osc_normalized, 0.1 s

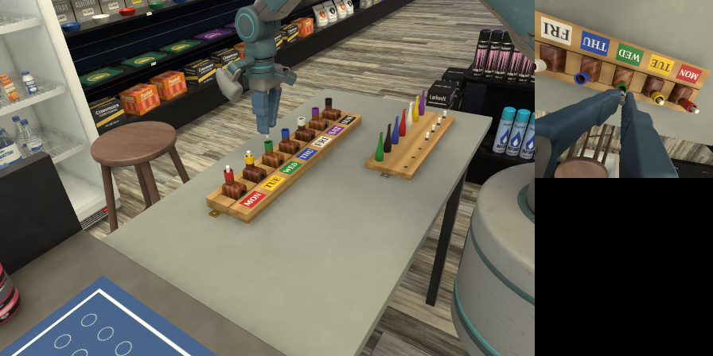R 662 141 124, -1 4 -100, -28 96 4, 7. Base. Camera -75 642 559, 69 -47 -55, -60 -80 -8

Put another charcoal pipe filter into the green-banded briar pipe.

[0.000, 0.001, -0.014, 0.000, 0.000, 0.000, 1.00, 0.000, 0.000, 0.000]
